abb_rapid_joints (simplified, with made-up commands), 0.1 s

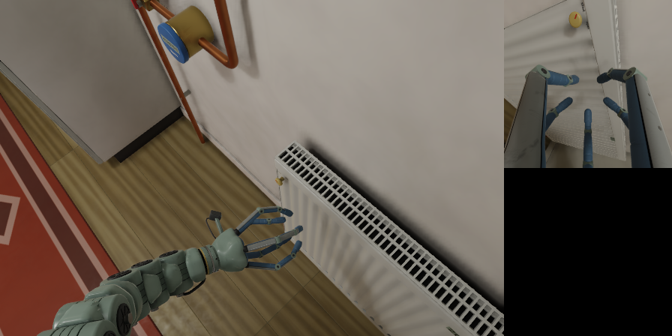R joints -57 29 7 16 85 -22 35, 651 210 727, 82 -46 -35, -30 -86 41, 61, tips 0 -37 191, 35 -11 192, 22 30 192, -22 30 192, -35 -11 192. Torso joints 49. Camera 438 48 1554, 32 36 -88, 57 -81 -12
MoveAbsJ [-57.1,29.5,6.6,16.2,84.6,-21.5,35.1], v10, fine, tool0;
g_MoveTo 61.3;
Set_thumb [0.0,-36.7,191.3];
Set_index [35.0,-11.4,191.7];
Set_middle [21.7,29.9,191.7];
Set_ring [-21.7,29.9,191.7];
Set_little [-35.1,-11.4,191.7];
Set_torso [49.2];

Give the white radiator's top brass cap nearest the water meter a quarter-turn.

MoveAbsJ [-55.7,31.4,4.5,15.1,77.1,-22.1,37.5], v300, fine, tool0;
g_MoveTo 61.6;
Set_thumb [0.0,-36.9,191.3];
Set_index [35.9,-11.8,192.1];
Set_middle [22.3,30.7,192.1];
Set_ring [-22.3,30.7,192.1];
Set_little [-35.9,-11.8,192.1];
